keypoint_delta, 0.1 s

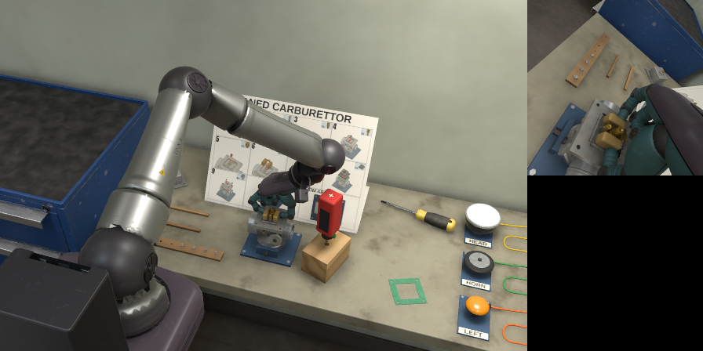R 17 997 1010, -3 100 2, -95 -3 31, 21, tips 17 22 106, 18 70 108, 6 45 62, -10 43 56, -22 42 51. Base. Camera 1097, 0 65 76, 100 0 0

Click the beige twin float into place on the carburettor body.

R500509500485499504514500495t502519494i503481491m500500500r500500500l500500500 B500500500
